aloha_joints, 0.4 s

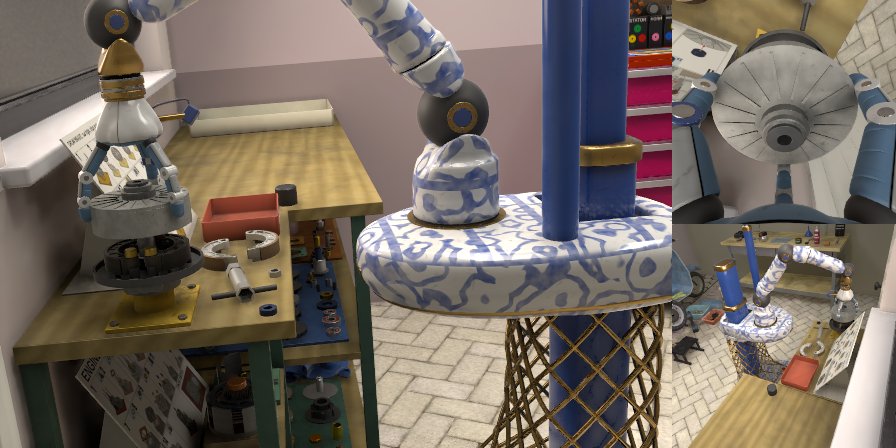R joints -3 28 14 87 -7 66 -62, 543 117 966, 0 0 -100, 15 99 0, 132, tips 0 -74 148, 64 38 147, -64 37 147. Torso joints 479. Camera 325 1209 1225, -5 -96 -28, -99 8 -7
[-0.060, 0.490, 0.249, 1.526, -0.130, 1.144, -1.083, 0.93, 0.000, -0.074, 0.148, 0.064, 0.038, 0.147, -0.064, 0.037, 0.147, 0.479]

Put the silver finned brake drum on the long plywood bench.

[-0.053, 0.459, 0.254, 1.470, -0.119, 1.228, -1.096, 0.82, 0.000, -0.036, 0.149, 0.014, 0.007, 0.143, -0.013, 0.007, 0.143, 0.479]
